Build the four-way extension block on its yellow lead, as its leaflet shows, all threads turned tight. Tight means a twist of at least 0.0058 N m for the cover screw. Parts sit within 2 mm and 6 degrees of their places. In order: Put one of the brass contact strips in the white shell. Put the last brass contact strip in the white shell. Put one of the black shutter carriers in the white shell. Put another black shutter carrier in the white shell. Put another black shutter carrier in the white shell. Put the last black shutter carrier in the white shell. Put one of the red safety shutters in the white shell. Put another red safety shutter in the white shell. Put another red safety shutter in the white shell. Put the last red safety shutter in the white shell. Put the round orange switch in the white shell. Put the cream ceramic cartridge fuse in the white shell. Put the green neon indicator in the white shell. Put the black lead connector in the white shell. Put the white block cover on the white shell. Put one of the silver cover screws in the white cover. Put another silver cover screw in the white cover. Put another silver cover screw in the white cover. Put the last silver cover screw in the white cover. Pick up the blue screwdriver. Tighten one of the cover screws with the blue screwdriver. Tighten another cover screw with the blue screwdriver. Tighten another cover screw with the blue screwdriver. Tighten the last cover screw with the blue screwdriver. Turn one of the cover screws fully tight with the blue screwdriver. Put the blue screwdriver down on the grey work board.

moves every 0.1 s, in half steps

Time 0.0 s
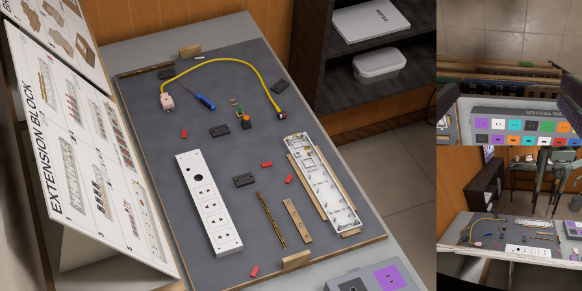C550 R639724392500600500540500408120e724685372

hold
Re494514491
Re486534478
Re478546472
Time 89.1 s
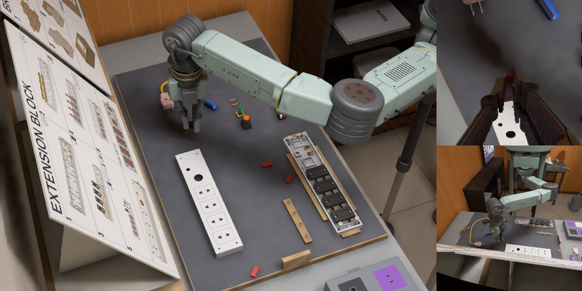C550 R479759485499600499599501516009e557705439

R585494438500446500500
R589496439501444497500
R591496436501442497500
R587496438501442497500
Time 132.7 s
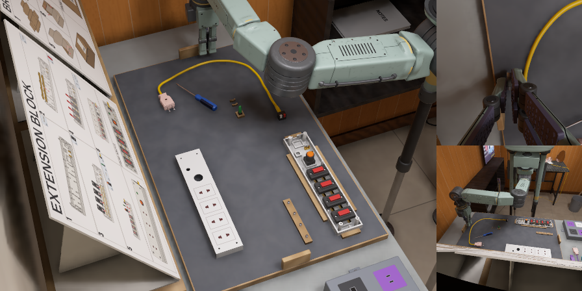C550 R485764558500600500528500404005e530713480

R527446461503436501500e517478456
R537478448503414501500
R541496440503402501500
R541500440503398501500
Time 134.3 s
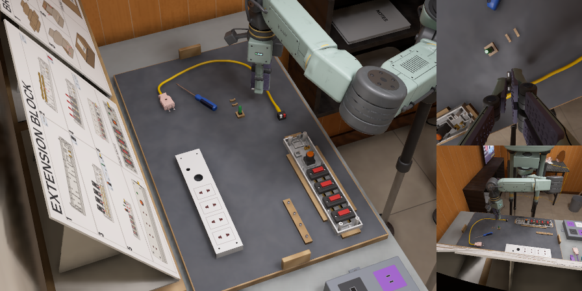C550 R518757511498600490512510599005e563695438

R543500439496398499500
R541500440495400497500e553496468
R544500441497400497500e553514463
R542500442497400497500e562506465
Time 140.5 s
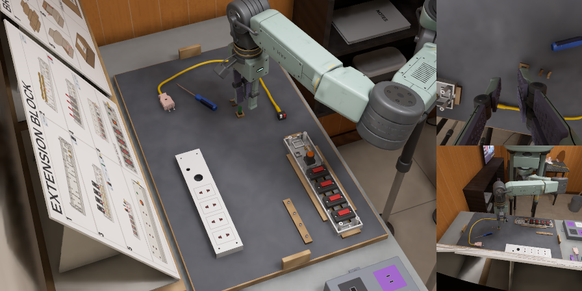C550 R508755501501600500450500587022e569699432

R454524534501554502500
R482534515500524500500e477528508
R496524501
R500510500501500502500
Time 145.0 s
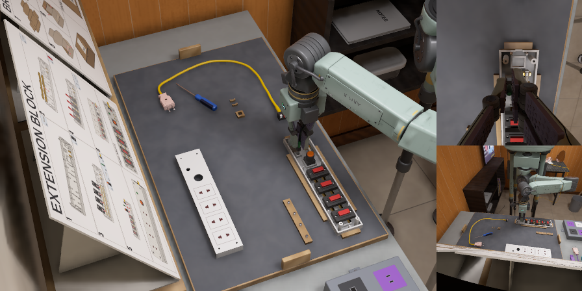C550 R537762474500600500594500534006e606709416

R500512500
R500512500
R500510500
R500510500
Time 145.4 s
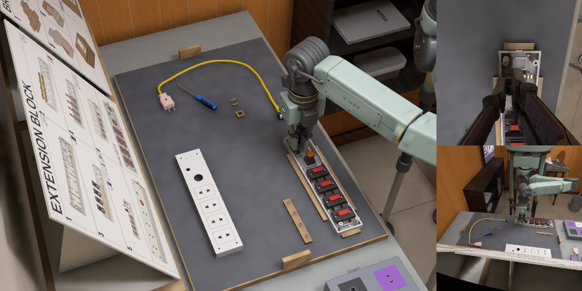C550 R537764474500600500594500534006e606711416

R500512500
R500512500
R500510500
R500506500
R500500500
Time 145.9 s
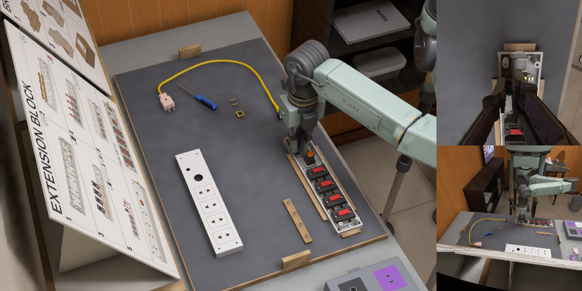C550 R537766474500600500594500534006e606712416

hold
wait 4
R500504500
R500510500
R500514500
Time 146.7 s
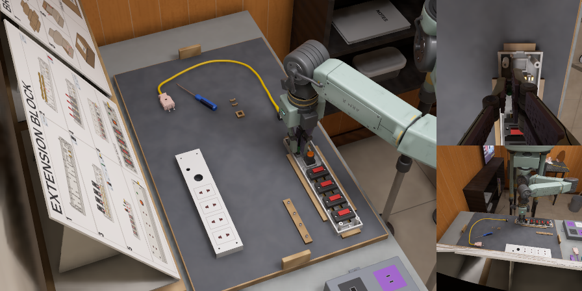C550 R537766474500600500594500534006e606712416

R500516500
hold
R500516500
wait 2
R500508500
R500502500502500499510
R500500500502500499507
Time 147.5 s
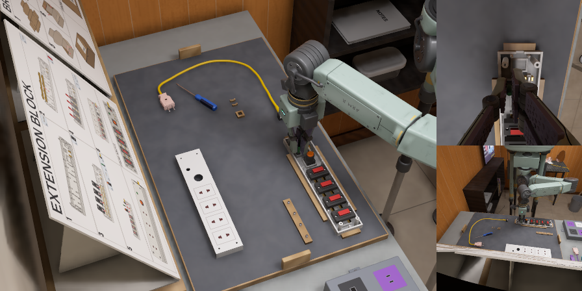C550 R537767474500600500594500534008e606712416

hold
hold
hold
hold
R500484500
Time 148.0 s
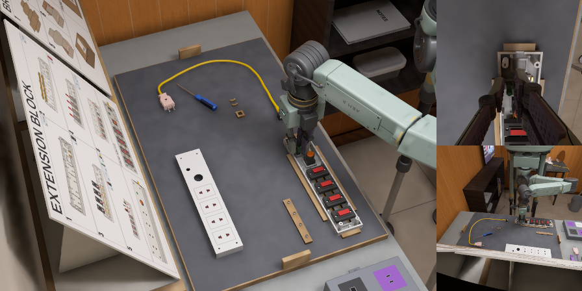C550 R537766474500600500594500534013e606712416

R499468503500506500500
R495456516498528501500
R490456535500552500509
R487470549500576500500
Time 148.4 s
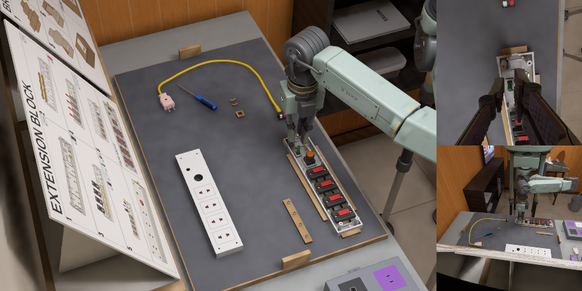C550 R536758477500600500599500515013e602709417

R487490555500586500500
R486498559500594500500e437508513
R486500559500594500506e443482519
R484500560500594500500e441488519
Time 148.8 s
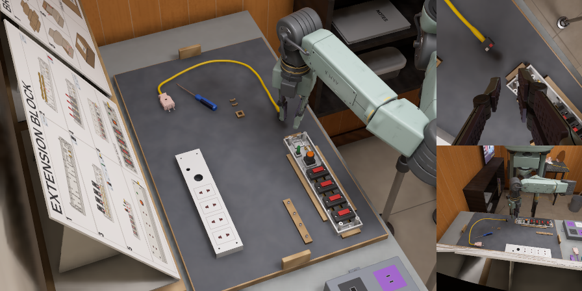C550 R533757489500600500588500452025e590708420

R485502558500592500500e437506521
R487510555502586499500
R488518548502578499500
R492528532500550500500
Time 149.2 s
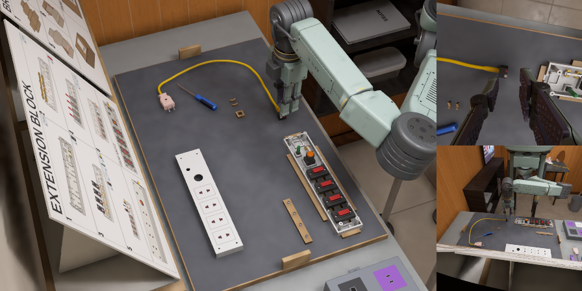C550 R530759501500600500543500410028e577711424

R496532514500522500500
R501522502
R502508499
hold
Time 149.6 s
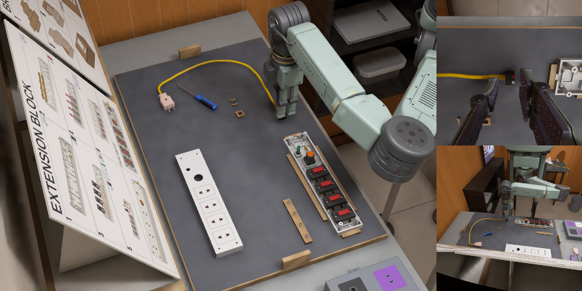C550 R530763502500600500534500406028e575714425

hold
R499508498
R499516498500502500500
R499520498
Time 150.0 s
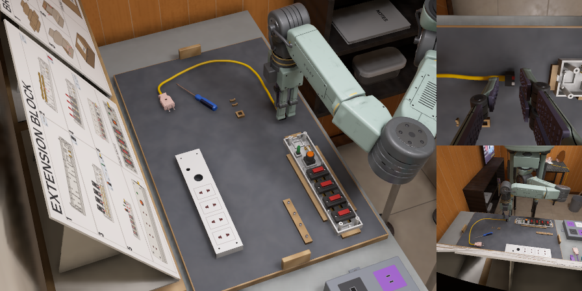C550 R530765502500600500534500406028e575715425

R499518498
R500512500
R500504500
hold
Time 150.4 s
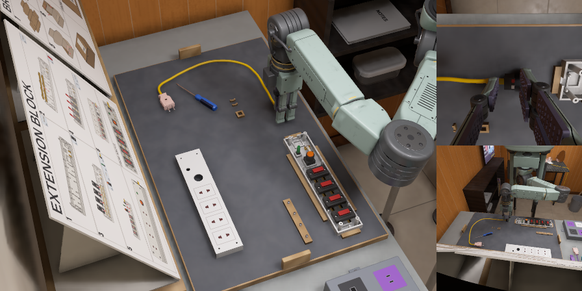C550 R530767502500600500534500406028e576716425

R502500499500500500472
hold
hold
hold
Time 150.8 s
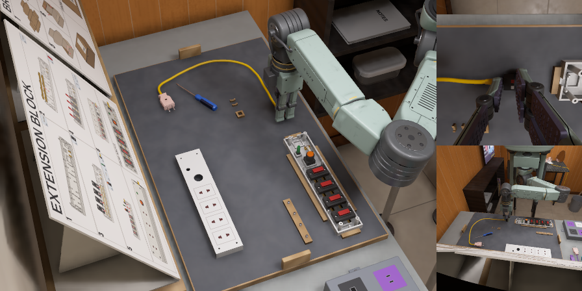C550 R530767502500600500534500406014e576716425

hold
hold
hold
hold
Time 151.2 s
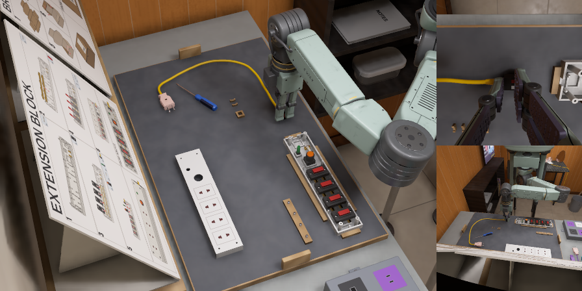C550 R530767502500600500534500406013e576716425

hold
hold
R498484501
R499466498
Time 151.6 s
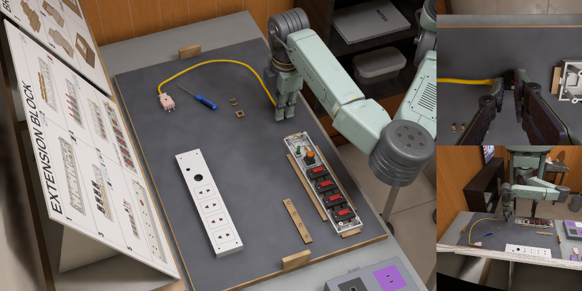C550 R530766502500600500534500406013e576716425

R503444491
R509432476e530450494
R520448447e569448479
R531480422e596482466
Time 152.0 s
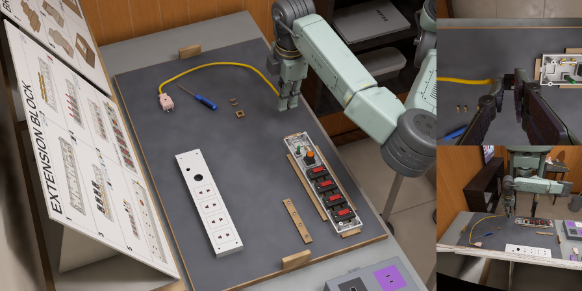C550 R532754496500600500534500406013e583707423

R536504412
R532512420500498500500e595510475
R519522449e566490489
R508530479e532490496
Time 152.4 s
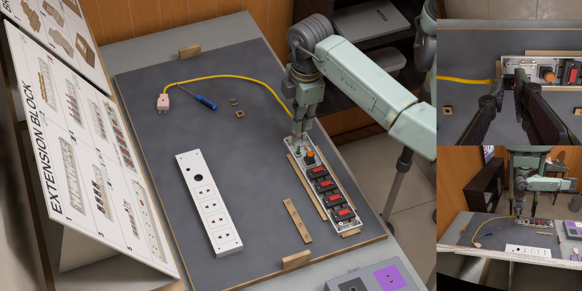C550 R538757481500600500535501406013e602708417

R501524496e508496499
hold
R500500500
hold
hold
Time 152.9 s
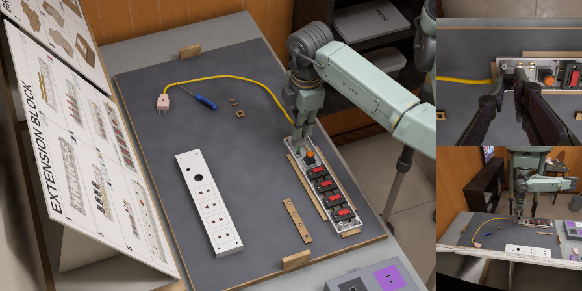C550 R538760480500600500534500406013e603707417

R500504500
R500508500
R500510500
R500510500
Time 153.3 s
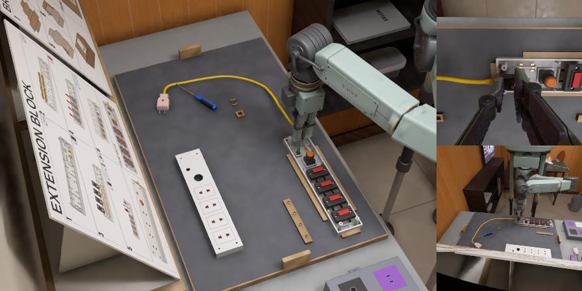C550 R538761480500600500534500406013e603708417

R500510500
R500510500
R500510500
R500510500
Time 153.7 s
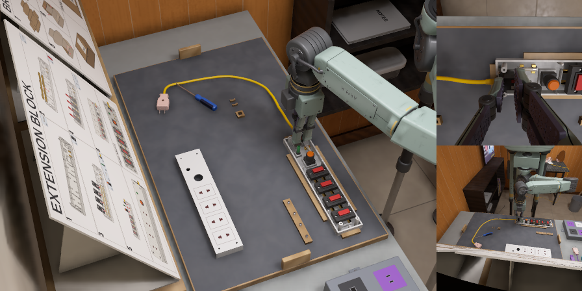C550 R538763480500600500534500406013e603709417

R500510500
R500510500
R500510500
R500510500
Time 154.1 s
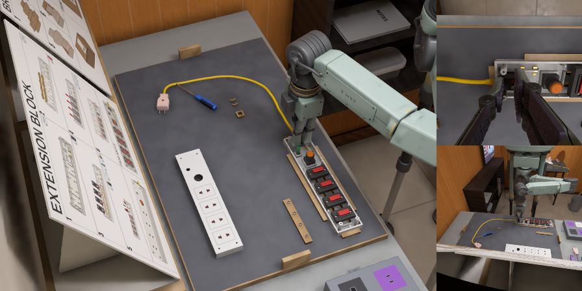C550 R538766480500600500534500406013e603710417

R500510500
R500508500
R500500500
hold
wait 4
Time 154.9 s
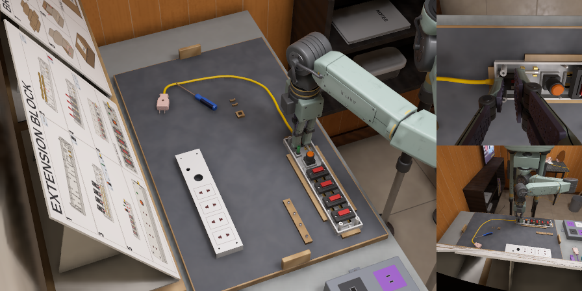C550 R538766480500600500534500406013e603711417

R500500500500500500510
R500500500500500500505
hold
hold
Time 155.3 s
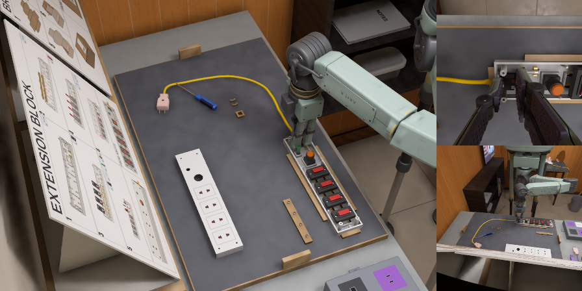C550 R538766480500600500534500406018e603711417

hold
R500496500
R500488500
R499488498
R501494496
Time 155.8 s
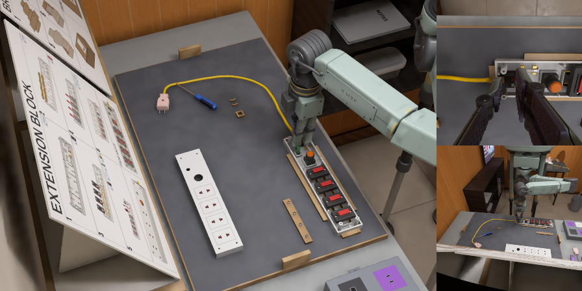C550 R538764480500600500534500406018e603710417

hold
hold
R500500500500500500482
hold
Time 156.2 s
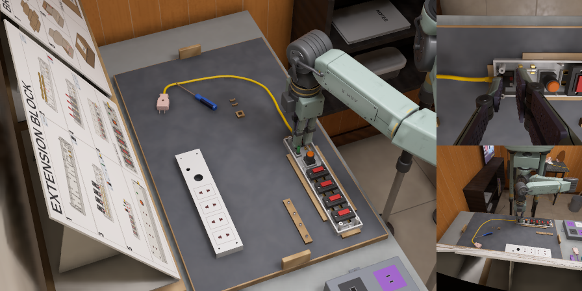C550 R538764480500600500534500406017e603710417

hold
hold
hold
R500506500
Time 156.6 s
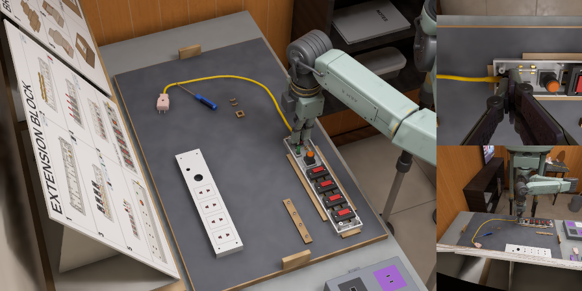C550 R538764480500600500534500406000e603710417

R500512500
R500516500
R500516500
R500518500
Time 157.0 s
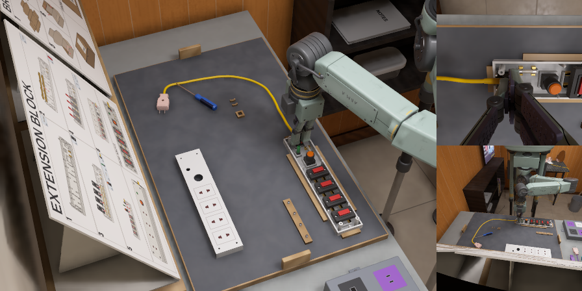C550 R539766480499600500534500406000e603711417

R500524500
R500526500
R500526500
hold
